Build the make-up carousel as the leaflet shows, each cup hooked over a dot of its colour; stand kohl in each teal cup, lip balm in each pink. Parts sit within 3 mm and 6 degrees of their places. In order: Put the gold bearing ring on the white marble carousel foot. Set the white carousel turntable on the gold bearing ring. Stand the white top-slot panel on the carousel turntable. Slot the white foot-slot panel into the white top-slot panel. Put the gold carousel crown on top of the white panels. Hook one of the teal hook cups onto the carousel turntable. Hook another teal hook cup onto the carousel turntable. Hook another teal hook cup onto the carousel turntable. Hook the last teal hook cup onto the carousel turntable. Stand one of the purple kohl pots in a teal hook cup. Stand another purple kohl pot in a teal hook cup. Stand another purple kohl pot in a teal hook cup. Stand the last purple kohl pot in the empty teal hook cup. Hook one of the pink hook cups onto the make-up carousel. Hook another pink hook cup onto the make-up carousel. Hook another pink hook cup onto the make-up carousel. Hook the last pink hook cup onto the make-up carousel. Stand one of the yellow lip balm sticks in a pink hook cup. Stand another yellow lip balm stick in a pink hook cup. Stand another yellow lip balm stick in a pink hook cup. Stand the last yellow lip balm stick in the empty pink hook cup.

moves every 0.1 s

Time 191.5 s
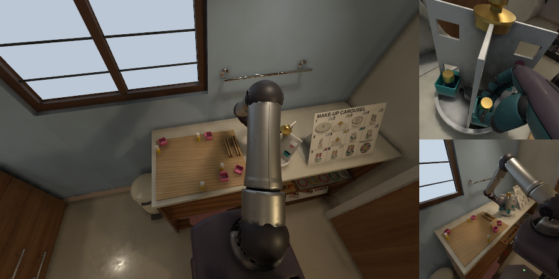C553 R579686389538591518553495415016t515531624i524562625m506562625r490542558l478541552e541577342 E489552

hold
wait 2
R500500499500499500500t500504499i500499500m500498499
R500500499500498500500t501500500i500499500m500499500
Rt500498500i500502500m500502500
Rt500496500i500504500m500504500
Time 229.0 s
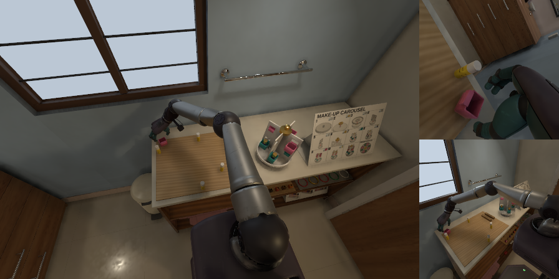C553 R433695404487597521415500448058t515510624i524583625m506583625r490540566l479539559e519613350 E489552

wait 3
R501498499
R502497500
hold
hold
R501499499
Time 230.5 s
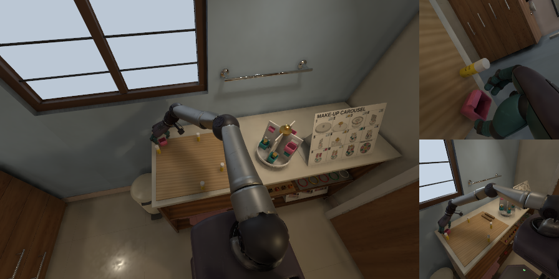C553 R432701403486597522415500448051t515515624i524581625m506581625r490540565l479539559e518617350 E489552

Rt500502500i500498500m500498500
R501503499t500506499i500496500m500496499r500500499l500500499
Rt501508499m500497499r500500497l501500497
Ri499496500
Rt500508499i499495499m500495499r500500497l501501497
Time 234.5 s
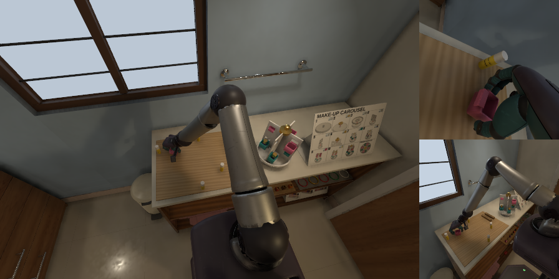C553 R451704386508597525406500533053t515513625i524581625m506581625r490540565l478539559e517580342 E489552

R500470497493501499500
R499461495484502499500t500498500i500502500m500502500
R499461499473504499500
R499468505465505501500
R502483512463505503500
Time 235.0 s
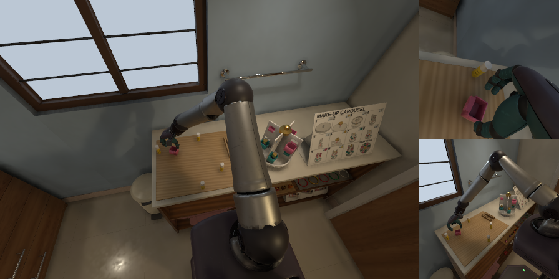C553 R450691386509599496407510535057t515511625i524583625m506583625r490540565l478539559e520574340 E489552

R504497514465504504500
R505509513472502504500
R505515508479500504500
R504513504487499503500
hold
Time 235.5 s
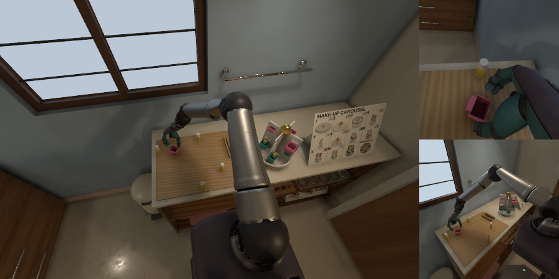C553 R451694388504593463407517532057t515511625i524583625m506583625r490540565l478539559e524590347 E489552

hold
hold
hold
R500510499
R500520499t500505500i500497500m500498500
R500528499t500503500m500497500
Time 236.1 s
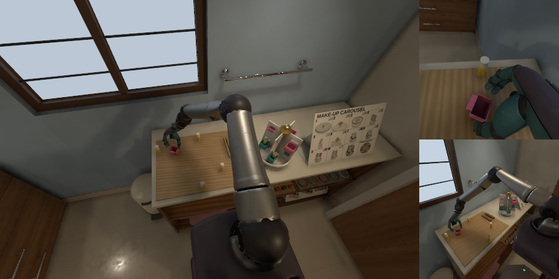C553 R451697388504593462407517532056t515512625i524582625m506582625r490540565l478539559e524594348 E489552

R500529499t500504500
R500520499t500504500i500496500m500496500
R501511499500501500500t500500499i500499500m500499500
Rt500505499i500497500m500497499
Rt500504500i500495500m500495500
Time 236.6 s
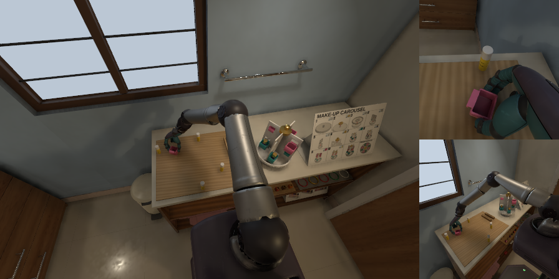C553 R451705388504592462407517532047t515516624i523578625m506579625r490540565l478539559e523599349 E489552

hold
Rt500499500i500495500m500501500
Rt500503500i500499500m500500499
Rt500508499i500499500m500498499r500500499l500501499
Rt501513498i500497499m500494499r500500497l501500497
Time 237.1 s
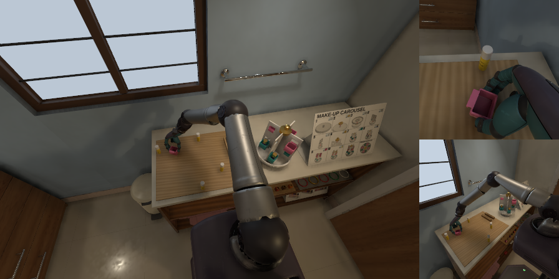C553 R451705388504592462407517533042t515518625i524575626m506576625r490540565l478539559e523599349 E489552

Ri499496499l501501497
R505496499501499500500t501512498i499494499m500493499r500500497
R512491499501497500500r500500497l501501498
R525484498502494500500l500500498
R540478497502491499500r500500497l500500498
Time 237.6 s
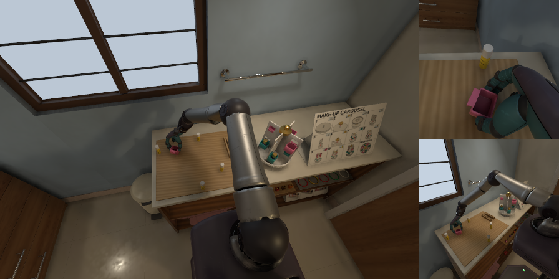C553 R454703388505593463406517530040t515520624i523575625m506576625r491540561l479540555e525597349 E489552

R556473497502488498500
R569470496502485496500i500494499r499501497l500501498
R577469496501483494500
R581468496500481493500
R584468496500480493500r500501499l500501498
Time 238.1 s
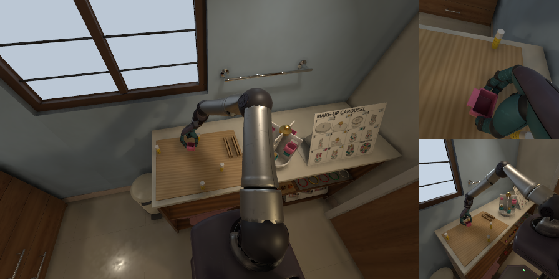C553 R480692387517593468403522512040t515520624i524574625m506575625r490541557l478541552e539585346 E489552

R585468495499479494500
R585467493499478496500
R585467492499477497500r500501499
R584467491499477498500
R584467490499476499500
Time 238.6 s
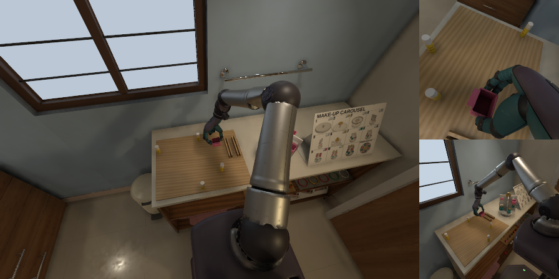C553 R511680386530592474405527486040t515520624i524574625m506575625r490542556l478542551e553575339 E489552

R584467490498476500500
R585468490498476500500
R586471490497476501500
R587475489497476501500
R584481489496477502500
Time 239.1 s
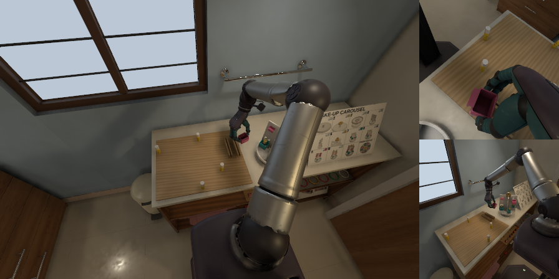C553 R548667382536592485416525453040t515520624i524574625m506575625r490542556l478542551e565570332 E489552

R577488489495479503500
R564495491494483503500
R550501493494487503500
R533503495496492502500
R518503496
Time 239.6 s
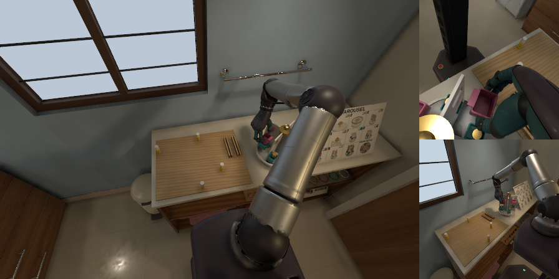C553 R571665379535593487427519434040t515520624i524574625m506575625r490542556l478542551e573573330 E489552

R507501497499498500500
R502500498
hold
R500499499500500499500
hold
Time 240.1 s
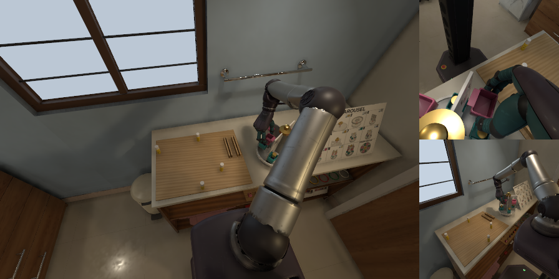C553 R575666379536593487429517432040t515520624i524574625m506575625r490542556l478542551e574573330 E489552

R501499497502500500500
R502498495504500502500
R504498494504501502500
R505498493
R505499494500502501500
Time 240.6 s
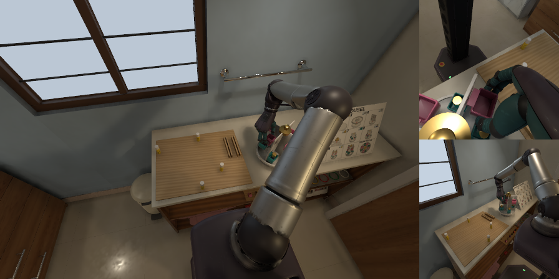C553 R576665378534593490428519433040t515520624i524574625m506575625r490542556l478542551e575571327 E489552

R505500494499502502500
R505500495497502503500
R505500495497501504500
R503500496496499504500
R502501497496498504500
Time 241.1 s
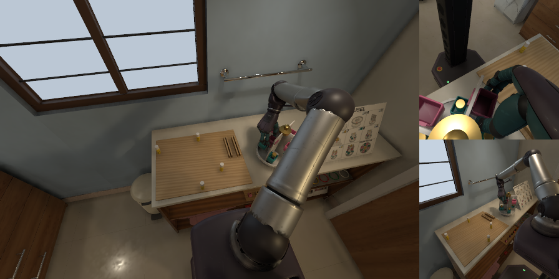C553 R578666376530594486427514434040t515520624i524574625m506575625r490542556l478542551e577573327 E489552

R501502497497497503500
R500504497
R500504497501496500500
R499505497502496498500
R499505498503497496500
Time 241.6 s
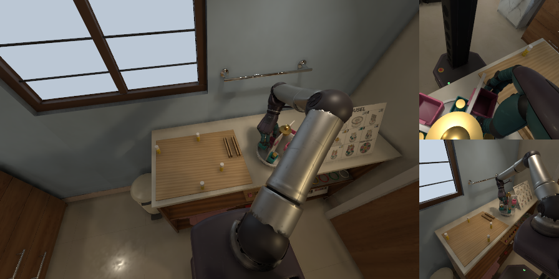C553 R578667375529595486429511430040t515520624i524574625m506575625r490542556l478542551e577574328 E489552

R499506498504499494500
R499506499
R499506498503500496500
hold
R500502499501500498500
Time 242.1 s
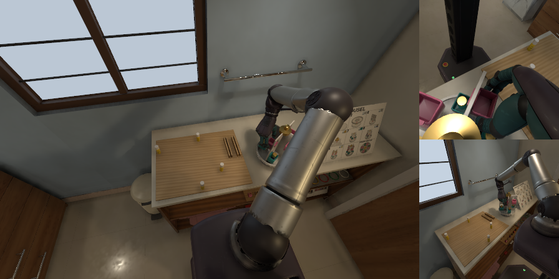C553 R578670375535593490431518430040t515520624i524574625m506575625r490542556l478542551e576572327 E489552

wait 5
R499500498
hold
hold
R499500499
hold
hold
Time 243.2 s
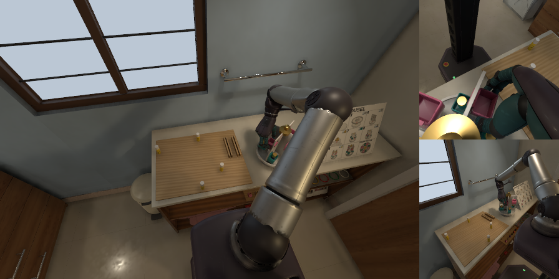C553 R578670375536593490431519430040t515519624i524574625m506575625r490542556l478542551e576572328 E489552

Rt500506499i499497500m500497499
R500499499t499500500i499500500m500499500
Rt500498500i500502500m500502500
Rt500496500i500504500m500504500
Rt500494500i501507500m500507500r500499502l500499501
Rt500494500m500505500r500497503l501498505
Rt500497500i500503500r500499506l500499504
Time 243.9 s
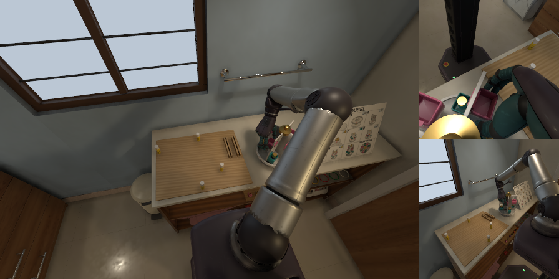C553 R578670375536593490431519430055t515512624i524581625m506582625r490540558l479540553e576572328 E489552

Rr500499504l501498504
R498495500r500500503l500499504
R496488502r500500502l501499504
R486481502499504499500r500500502l500500503
R471478498496511498500r500500502
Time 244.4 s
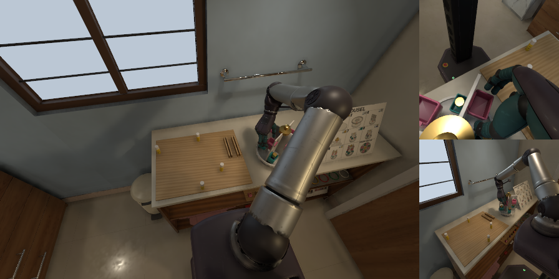C553 R576667376536593489431519431055t515512624i524582625m506582625r490540563l479539559e575571327 E489552

R452482492493519498500t500511500i500489500m500488500r500500503l500500501
R435489485491526497500t500504500i500498500m500498500r500500502
R425501479491529496500t500503500i500497500m500497500
R421516475492529496500t500504500i500495500m500495500
R422530473493528497500t500504500i500495500m500495500
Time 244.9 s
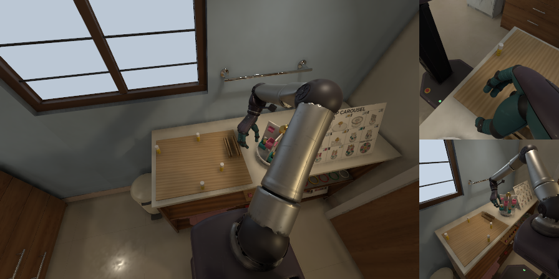C553 R552664370533589469413517454043t515518624i524576626m506576625r490540566l479539560e568567329 E489552

R424540475494527500500t500504500i500495500m500495500
R430545478495526503500
R439545481496525505500t500506499i500496499m500497499r500501499l500500499
R451540485497522506500t500502500i500499500m500499500r500501500l501500500
R464532488498518505500t500505499i500497499m500497499r500500499l500500499
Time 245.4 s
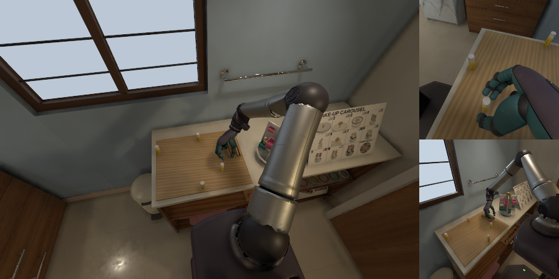C553 R523682360516586452401511488030t515524624i524569625m506570625r490541565l479539559e565573334 E489552

R477522492500513504500t500499500i500501500m500500501r500500501l500500501
R488513495
hold
hold
Rm500500499
hold
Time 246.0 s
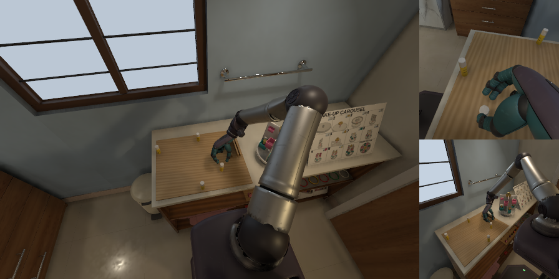C553 R519687359509587451400509497031t515524624i524570625m506570625r490540566l478539560e567576335 E489552

R500501499t500503500i500497500m500497499
R500509498i500499500r500500499l501500499
R500519498499500500500i500497500m500497500r499500500
R500527498t500502500i500499500m500499500
R500528499t500503500i500497500m500497500r500500501
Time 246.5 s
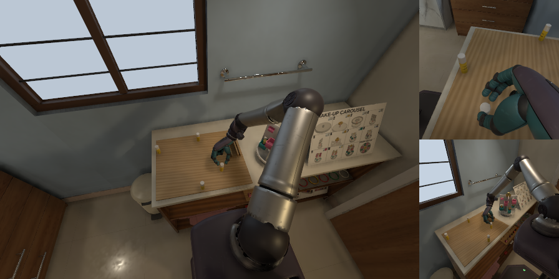C553 R519691359509586450400509497025t515527624i524567625m506567625r490540566l479539559e567580337 E489552

R500521499t500506501i500494501m500495501
Rt500503500i500499500m500498500r500500499
Rt500503500i500497500m500497500r500499500
Rt500505500i500494500m500495500
Rt500504500i500495500
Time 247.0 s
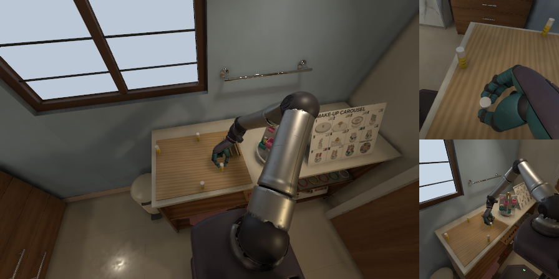C553 R519697359509586450400509497016t515531625i524563626m506562625r490540566l479539559e567584339 E489552

Rt500499500m500501500r500501500
Rt500506498i499499499m500499499r500501499
Rt501510497i499498499m500498498r500500497l500500498
Rt501508498r500500497
Rt501506499r500500497l500500497
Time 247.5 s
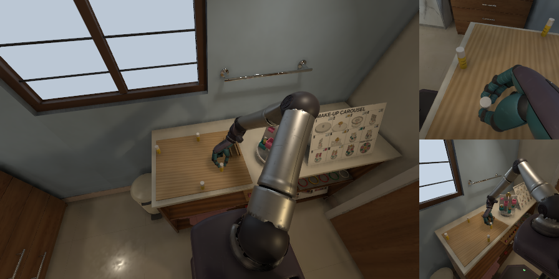C553 R519697359509586450400509497014t515532624i524562626m507562625r490540563l479539557e567584339 E489552

R502495501501501501500i500496499r500500497
R506487506501502501500l501501498
R512476515502504501500r500501498
R520466525502506501500l500501498
R528457535502509501500r500501498
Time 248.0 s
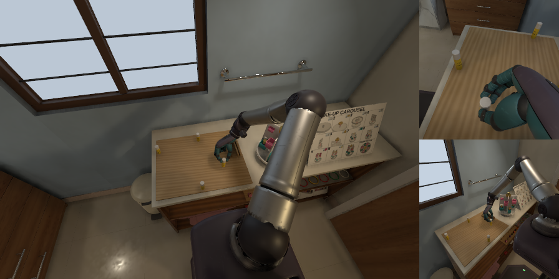C553 R522689364506587451400508502014t515532625i524561626m507562625r490541560l479540554e569580336 E489552

R537450543502511500500t501507498l500501499
R544447549501514497500i499496499r499501499
R550448552499516495500
R555451552498519494500t501507498m500496499r500501499l500500499
R560454551498521495500
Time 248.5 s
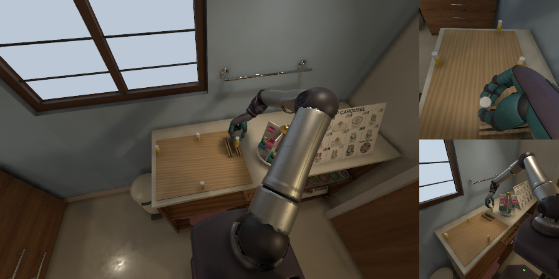C553 R541669384499587451403512523014t515533624i524562626m507561625r490542559l478541553e572575332 E489552

R564455548500523498500r500501498
R567456545503524502500
R570457539507525505500
R574459533509528507500
R574468519507528507500
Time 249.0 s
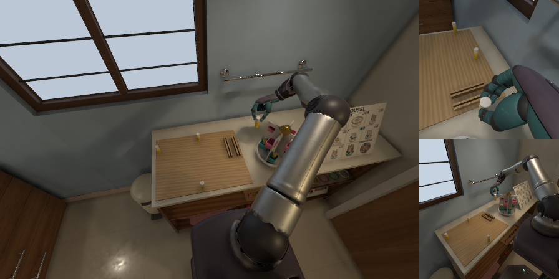C553 R567652402479589460417506555014t515532624i524562626m507561625r490542557l478541553e580579329 E489552

R570479501502527506500
R558492487497522505500
R542501480494517504500
R525504482494511503500
R512503488
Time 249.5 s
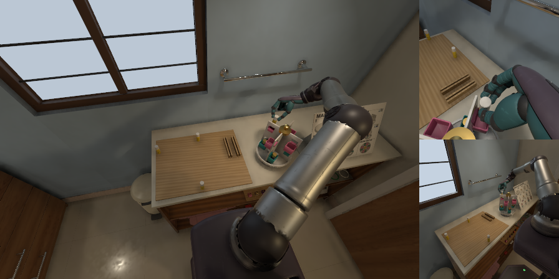C553 R586650398464586464434504575014t515532624i524561626m507561625r490542557l478541553e590581322 E489552

R504501493498502500500
hold
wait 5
R498498499
hold
hold
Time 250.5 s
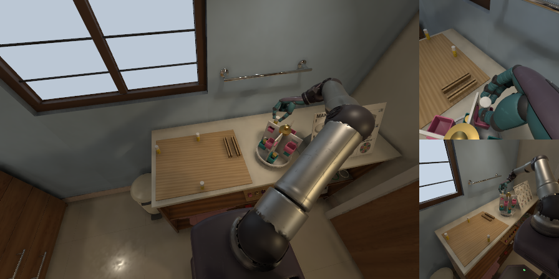C553 R587650397464586463435505576014t515532624i524562626m507561625r490542557l478541553e590580321 E489552

R498504499501500500500
R498510499502500499500
R498515499
R498517499502500499500
R499517498
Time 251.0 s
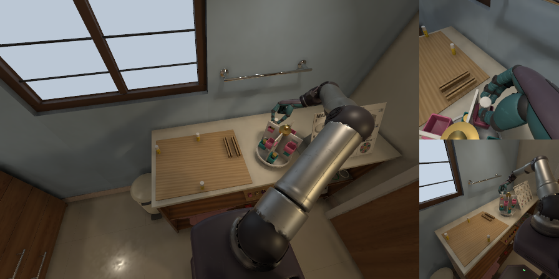C553 R586654397464586465435504576014t515532624i524562626m507561625r490542557l478541553e591581321 E489552

R499517499
R500516499
R499514499
R499510499
hold
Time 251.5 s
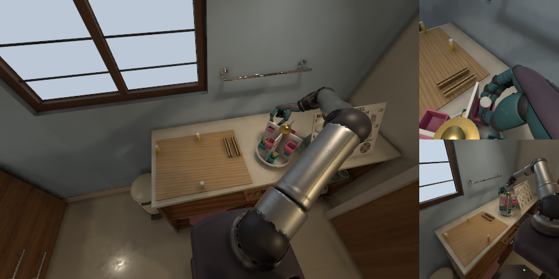C553 R586660397464587465435504576014t515532624i524562626m507561625r490542557l478541553e592584322 E489552

hold
hold
R499499499500499500500t501506499m500498500
R499499499500498500500t500502500i500499500m500499500
Rt500499500i500501500m500501500
Rt500497500i500503500m500503500
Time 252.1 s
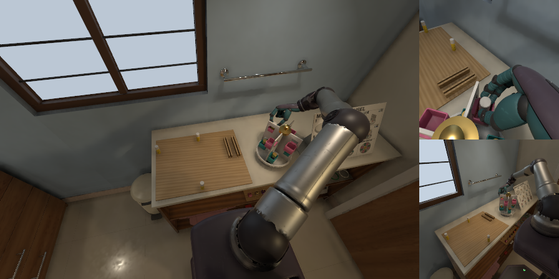C553 R586661398465587465434504575016t516531625i524563626m507562626r490542557l478541553e592585322 E489552

Rt500495500i500505500m500505500
Rt500492500i500508500m500508500r500498503l500500502
Rt500495500i500505500m500505500r500498504
Rr500497504l501499505
Rr500498503
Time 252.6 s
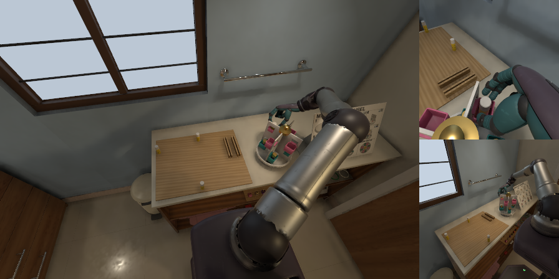C553 R586661397465587465433504575030t515524625i524570626m507569626r490540562l479540556e592585322 E489552

R499498498r500500502l500499504
R500492499r500500502l500499502
R498484500r500500502
R490474504500501495500r500500502l501500501
R477468509501502490500t500499500i499501500m499501500
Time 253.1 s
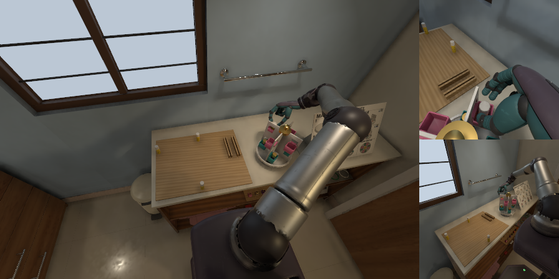C553 R585656398466587465434505575030t515524625i524570626m507569626r490539565l479539559e590583322 E489552

R457468512501509485500r500501501
R440473513502518482500r500501501
R426484510503527481500
R420494506504534482500
R417505504504538485500
